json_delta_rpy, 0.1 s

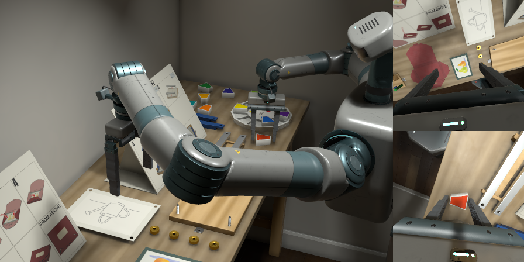R 493 -359 25, 0 0 -100, 91 41 0, 65. L 515 424 278, 0 0 -100, 0 -100 0, 128. Base. Camera -204 1402 1052, 43 -77 -47, -87 -49 2

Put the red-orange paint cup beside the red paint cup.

{"right": {"position": {"x": 0.2, "y": -0.1, "z": -0.4}, "grip": 0.38}}
